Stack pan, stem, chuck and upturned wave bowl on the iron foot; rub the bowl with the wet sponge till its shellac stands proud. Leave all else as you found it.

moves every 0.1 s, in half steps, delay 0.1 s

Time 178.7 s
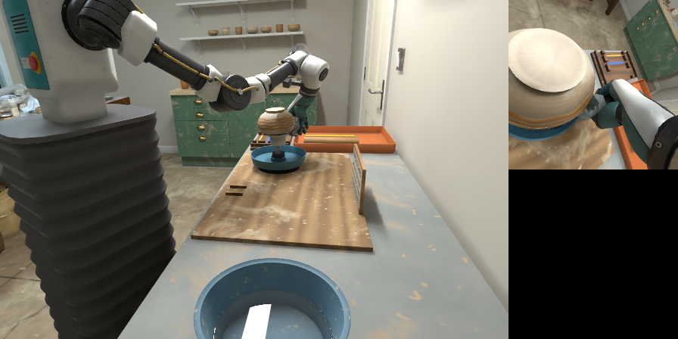C521 R534573531511598483448520583000t515547621i522559625m504556625r487551622l472554609e479530476

R541500415502542499500
R524496405502544499500
R503494466502516499500
R491492548500478497500
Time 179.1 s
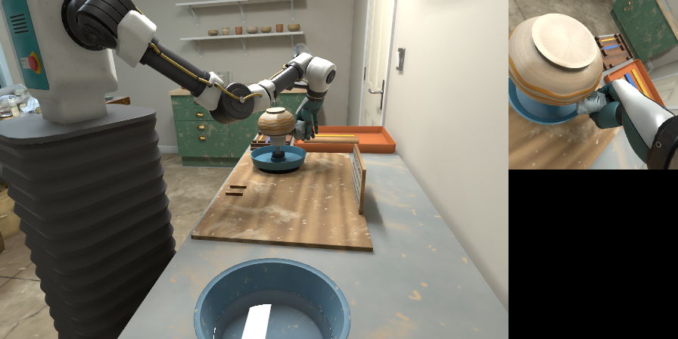C521 R541574515507598481469520593000t515547621i522559625m504556625r487551622l472554609e481535463

R467486594502456496500
R447478592502452493500
R479478534503482492500
R530480464505518490500
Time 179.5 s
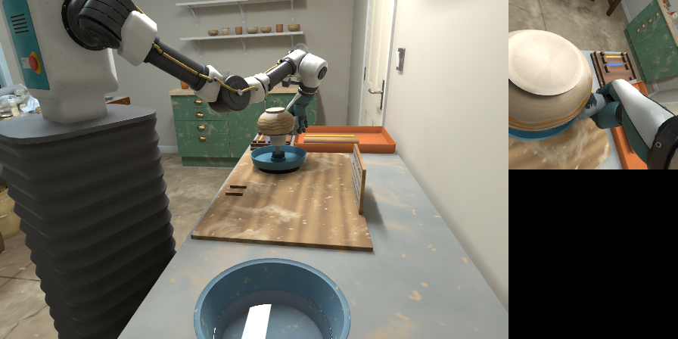C521 R535571532515598485448521583000t515547621i522559625m504556625r487551622l472554609e478531477

R549478413508542488500
R530474403507544486500
R501466467507514486500
R483456554505478488500
